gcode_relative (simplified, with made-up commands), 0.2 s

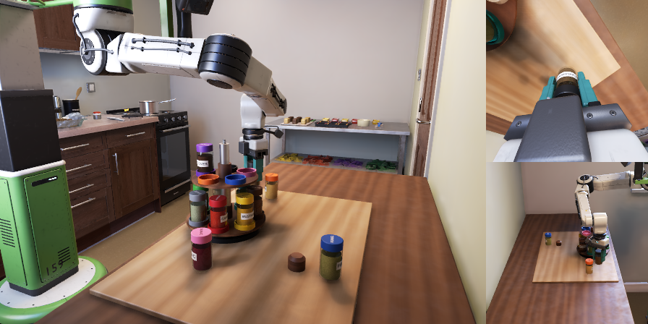R 639 256 90, 0 0 -100, -81 58 0, 41. Base. Camera 1017 -684 386, -39 89 -24, 92 40 -1

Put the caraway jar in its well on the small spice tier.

G91 G1 X-0.2 Y-17.7 Z39.9 A0.0 B-0.1 C1.4 S33.5
